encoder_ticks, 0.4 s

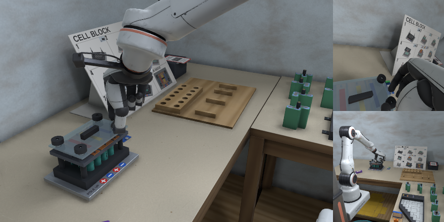R joints -7 8 113 -55 40 70, 660 8 99, 10 7 -99, 77 -63 3, 17, tips 25 39 155, 24 93 156, 9 61 105, -14 57 94, -30 55 84. Torso joints 395. Base. Camera 173 497 469, 51 -74 -44, -83 -56 0
1966,2141,3332,1427,2501,2847,17,25,39,155,24,93,156,9,61,105,-14,57,94,-30,55,84,395,0,0,2048

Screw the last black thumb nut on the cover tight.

1980,2127,3341,1485,2456,2582,14,25,41,154,24,92,156,8,62,105,-14,57,93,-30,55,84,395,0,0,2048
